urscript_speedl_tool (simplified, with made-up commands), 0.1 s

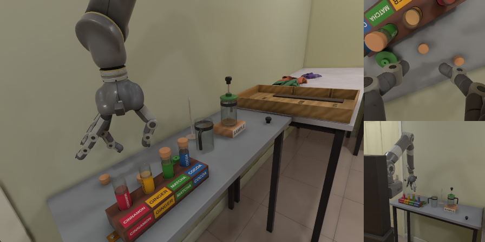R -164 224 450, -2 99 10, -97 0 -23, 50, tips 0 -38 177, 30 123 159, 0 35 178, -30 125 157. Base. Camera 382, -4 36 93, 99 10 0

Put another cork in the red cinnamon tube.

speedl(in_tool([-0.101, 0.188, 0.107, -0.07, 0.17, -0.64]), a=5)
rq_move(171)
set_thumb([0.000, 0.000, 0.000])
set_index([0.000, 0.000, 0.000])
set_middle([0.000, 0.000, 0.000])
set_ring([0.000, 0.000, 0.000])
set_base([0.000, 0.000, 0.00])
